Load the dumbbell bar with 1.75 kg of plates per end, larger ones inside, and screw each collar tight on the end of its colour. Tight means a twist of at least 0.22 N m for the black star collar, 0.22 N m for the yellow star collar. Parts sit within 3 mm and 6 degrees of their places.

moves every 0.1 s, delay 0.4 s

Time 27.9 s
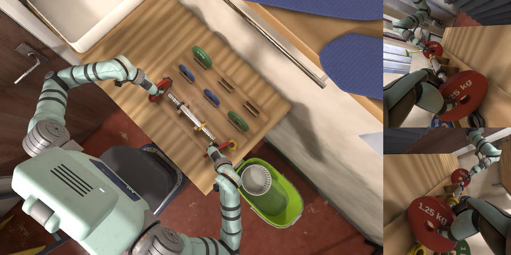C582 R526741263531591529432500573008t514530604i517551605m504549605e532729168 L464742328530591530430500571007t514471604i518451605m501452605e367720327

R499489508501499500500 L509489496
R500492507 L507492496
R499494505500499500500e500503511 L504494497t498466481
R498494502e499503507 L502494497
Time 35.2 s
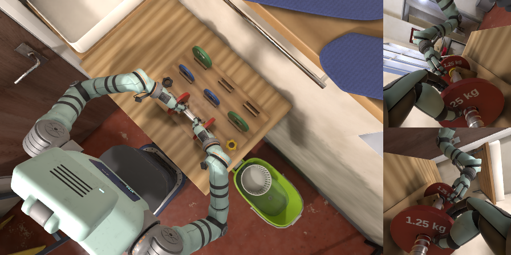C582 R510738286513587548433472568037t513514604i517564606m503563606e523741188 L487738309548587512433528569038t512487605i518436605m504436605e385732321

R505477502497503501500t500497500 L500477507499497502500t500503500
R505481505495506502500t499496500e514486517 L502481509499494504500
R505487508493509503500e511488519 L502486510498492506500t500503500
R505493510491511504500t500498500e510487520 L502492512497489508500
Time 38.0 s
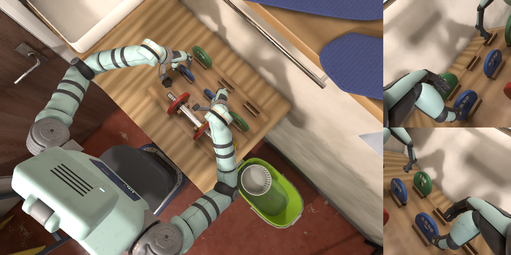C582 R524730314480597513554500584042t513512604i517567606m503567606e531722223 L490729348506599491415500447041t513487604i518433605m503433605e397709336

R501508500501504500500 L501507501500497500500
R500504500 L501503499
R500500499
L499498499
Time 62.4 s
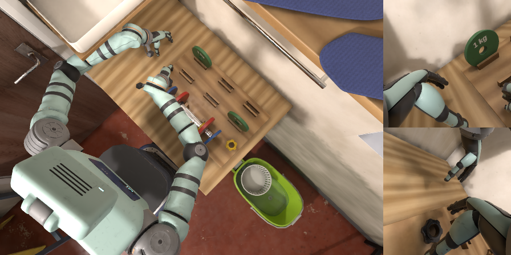C582 R471754342500600500531500595081t513490603i518590604m503590605e503706256 L469745377516598487435500424074t513504605i517418606m503417605e380713334

R501513499t500512500i500488500m500488500e498497502
R501508499t500510500i500490500m500488500e498497502
R500503498t500499500i500495500m500493500e499496502
Ri500501500m500495500e499495502
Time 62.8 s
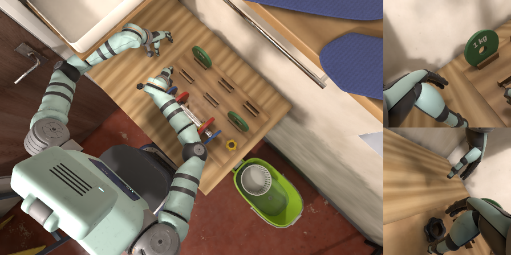C582 R471758343500600500532500595063t513503605i518576605m503580605e502706256 L469745377516598487435500424074t513504605i517418606m503417605e380713334

Rt500506499i500495499m500499499
Rt501523496i499486498m500495499
Rt502535490i499477494m500490497
Rt503537489i499476494m500488497
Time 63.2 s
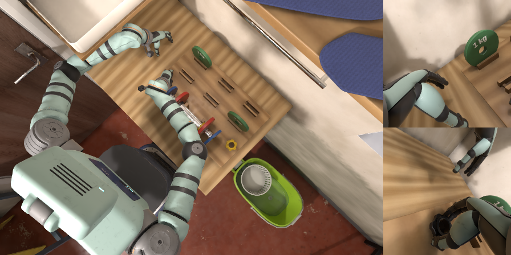C582 R471762343500600500532499595044t513510605i518567606m503567605e502705257 L469745377516598487435500424074t513504605i517418606m503417605e380713334

Ri499475493m501486497
Rt503533490i499476494m501487497
Rt503529492i499480495m501489497
Rt502524495i499484497m500492499
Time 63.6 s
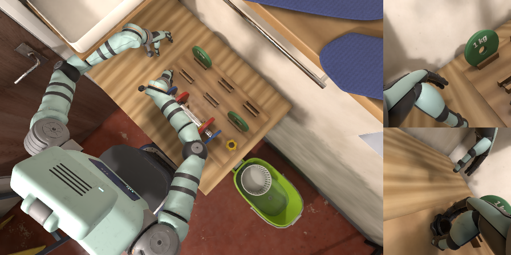C582 R471762343500600500532500595041t513512604i518566605m503566605e502704257 L469745377516598487435500424074t513504605i517418606m503417605e380713334

Rt502517497i499488498m500494499 Lt500503500i500496500m500497500
R500496498t501514498i500490498m500495499 Lt500505499i500494499m500495500
R500494499t501512499i500491499m501496499
R500490499t500512499m501495499
R500486498t501516498i499489499m501494499
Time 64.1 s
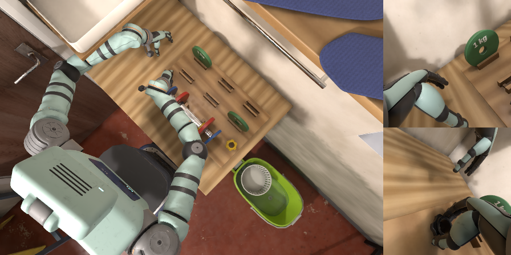C582 R471762343500600500532500595041t513512605i518565605m503565605e502704257 L469745377516598487435500424075t513505605i517418606m503417605e380713334

R500482498501501502500t501522496i499486497m500492498
R501478497502501503500t502524495i499485497 L500497498499499500500
R502475496503501505500 L502496496497498500500
R504473496504502507500i499486497 L503494493495497499500
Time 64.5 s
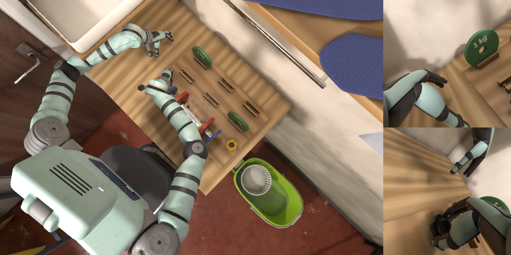C582 R471760343500600500532500595042t513510605i518565605m504565605e503703257 L469745377516598487435500424081t513509604i517412605m503412605e380713334

R505472495505503509500t502523495 L505493490491496499500
R505473494507503511500t502522496i499487497e521496491 L506491488488495499500
R505473494507504512500t501521496m501493498 L507490486486493499500
R505473494507504513500t501520497 L507490484485492499500
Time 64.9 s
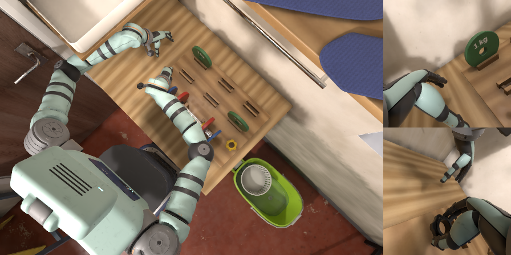C582 R471750342494600504534498594041t513511605i518564606m503565605e508701256 L470744376516597484437498423081t513509604i517412605m503412605e381713334

R505473493508504513500i499488498m501494499 L505490483484492498500
R506473493508504513500 L504490483484492498500
R506474493508503513500 L504489482484492498500
R507475492508503513500t501521496i500486497m500493498 L503490481484492499500
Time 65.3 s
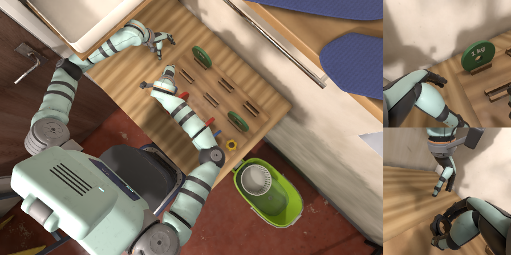C582 R473739341478596515539495592041t513511605i518565605m503565605e517699252 L473741370520592467444484419081t513509604i517412605m503412605e383711335

R508478490508504513500 L503491481484492499500
R510480488508504513500 L503491482483492498500
R512482485508503514500t502520496i499488497 L502491482483492498500
R514485483508503514500 L502491481484492499500
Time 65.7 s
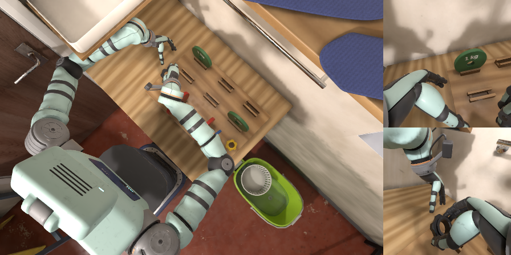C582 R475728339461588528546492589042t513511605i518565605m504565605e524701246 L475737362528581449453465419081t513509604i517412605m503412605e384709336

R515487482507504513500e514513474 L502491481484492499500
R516488481507504513500t502523496i499486498e513513473 L503491481484492498500
R516489480508503513500t502524495i499485497m500492498e511516470 L503491481484492498500
R516491479508503513500e508518469 L503490482484492498500
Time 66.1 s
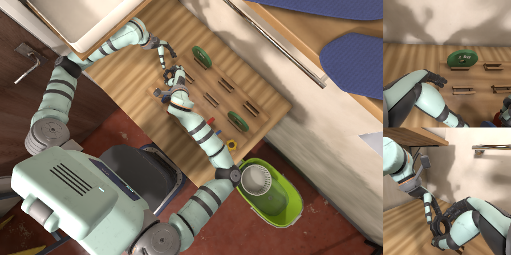C582 R479719334446574541552491585041t512511605i518564605m503565605e531706237 L476733354537565434463446425081t513509604i517412605m503412605e383709337

R517493479508504513500e505519468 L504489482484492498500
R517496478508504513500t502523495i500486497 L505490482483492498500
R516498478508503513500 L506489482483493498500
R515500478508503513500t502522496m501493498 L506489483484492498500
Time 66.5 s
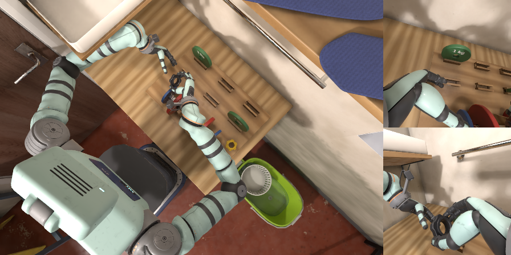C582 R486714326436557552559493581041t513511605i518564605m503565605e536713225 L478730346547547426470429436081t513509604i517412605m503412605e382709336

R515501477508504513500 L506489483484492499500e501507497
R515502477508504513500t502521497i499487498 L506489482484493499500
R515502478508504513500t502520497 L508488480485493498500
R514502479507503513500i499488498 L511488476488494498500
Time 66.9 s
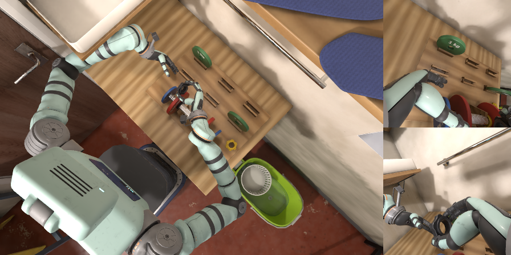C582 R493712317430537561564495577041t513511604i518564605m503565605e538722210 L480725338558526423475416453081t513509604i517412605m503412605e380710336

R511501482507503511500 L514488472491495499500
R509501486506503509500 L517487469493496499500
R507500489504502506500 L519488467496498499500e517505499
R504500492502501504500 L519490468e520504499
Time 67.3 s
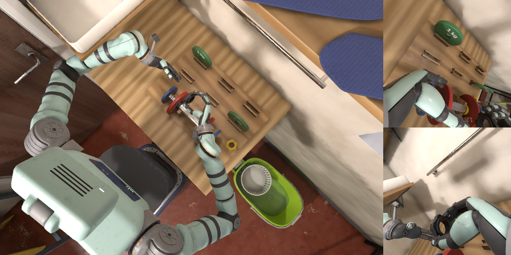C582 R500713307429515568569500572041t513511605i518564605m503565605e534731195 L484720330567507426478407471081t513509604i517412605m503412605e380713334

R502499496 L516493473e518502500
R500499498501500501500 L512495480e515501500
L507496486e511501499
R499498500 L504497492
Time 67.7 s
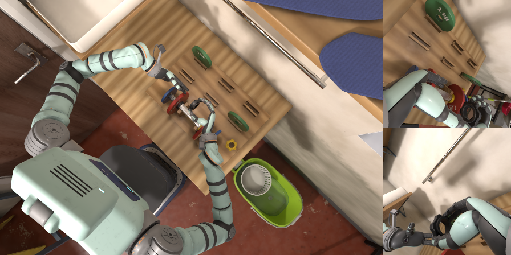C582 R504713302430502571571503570041t513511605i518564605m503565605e529736186 L492715317570500429478405478081t513509604i517412605m503412605e384714334

hold
hold
L499499499
hold
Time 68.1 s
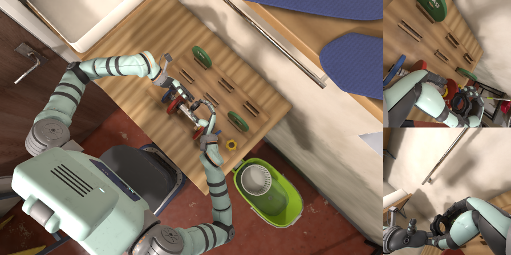C582 R505713301430500572572503570041t513511605i518564605m503565605e528736184 L497713309570500429478405478081t513509604i517412605m503412605e390715334

hold
hold
hold
L498499500
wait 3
L503499495t500491501i500505501m500506500
L506499491499500501500t500486501i500511501m500512500
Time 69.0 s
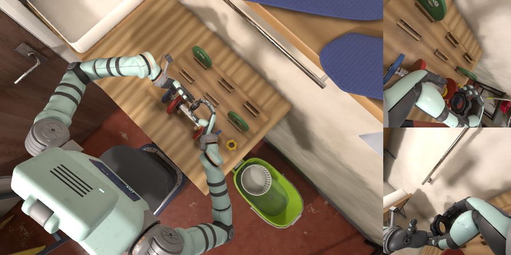C582 R505713301430500572572503570041t513511605i518564605m503565605e528736185 L497713309570500429478405478081t513509604i517412605m503412605e391715334

L509500489t500486500i500512500m500512500
L511500487t500489500i500510500m500512500
L509499488t500489500i500510500m500512500
L506498492t500493500i500511500m500512500
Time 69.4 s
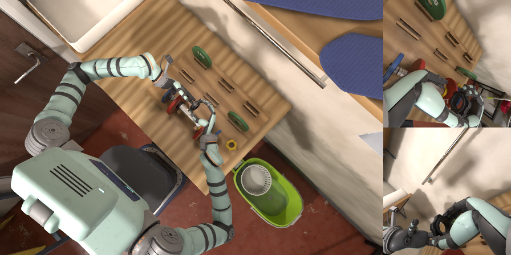C582 R505713301430500572572503570041t513511605i518564605m503565605e528736185 L498714308570500429478405478077t513505604i517415605m503415605e391715333

Lt500498500i500509500m500505500
L500499499i500504500m500504500
Lt500492499i500503499m500502499
Lt501476496i500512498m500506499
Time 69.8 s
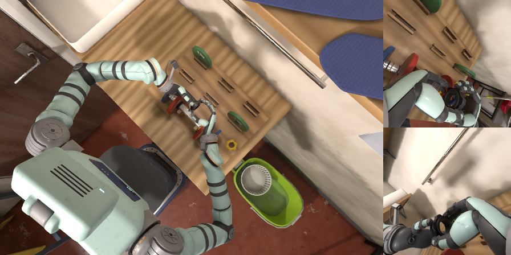C582 R505714301430500572572503570041t512511605i518564605m503565605e528736185 L503714303570500429479405479048t513491605i517430606m503431605e396715333

Lt503463490i500521495m501510497
Lt504462488i500523494m501512497
Rt504520497m501493499 Lm501513497
Lt503467490i499521495m500512497
Lt503471493i499519496m500511498
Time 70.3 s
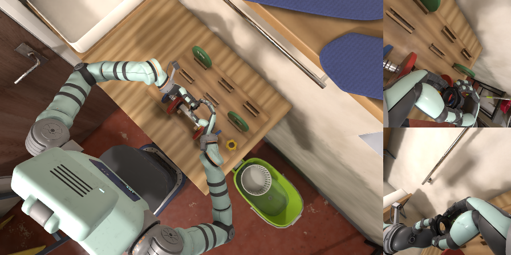C582 R505714301430500572572503570041t512511605i518564605m503565605e529736185 L503714303570500429479405479042t512489604i518434605m503435605e397716333

Lt502477495i499515497m500508498
Lt502482497i499511498m500506499
Lt502486498i499508499m500505499
Rt504519497 Lt501489498i499506499m501504499
Lt501490498m501503499
Rt503514498i499491499m500495499 Lt501484498i500508499m501505499
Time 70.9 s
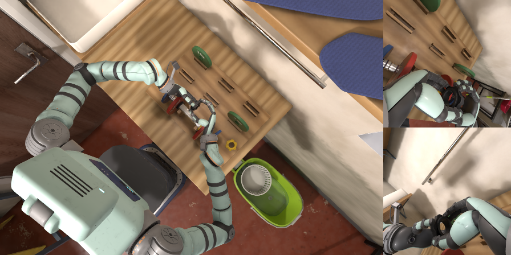C582 R505714301430500572572503570041t512511605i518565605m504565605e529736185 L503714303570500429479405479041t513488605i518435605m503435605e397715333

Rt501505500i500497500m500498500 Lt502476496i500513498m500507499
Rt500499500i500501500m500501500 Lt502469493i500517497m500509498
Rt500499500i500501500m500501500 Li499518496
Rt500498500i500501500m500502500 Lt503472493i499517496
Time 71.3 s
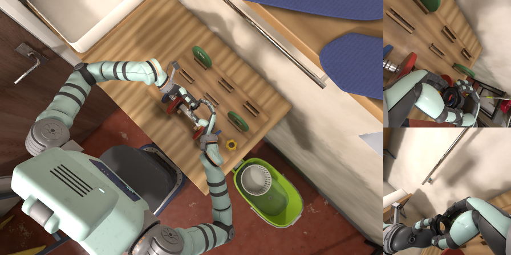C582 R505713301430500572572503570041t513511605i518565605m504565605e529736185 L503714303570500429479405479042t513490604i517435605m503436605e397715333

Rt500498500i500502500m500502500 Lt503475495i499516497
Rt500495500i500506500m500505500 Lt503477495i499515497m501508498
Rt500491500i500511500m500510500 Lt502479496i499513498
Rt500487500i500514500m500514500 Lt501481497i499512498m501507498
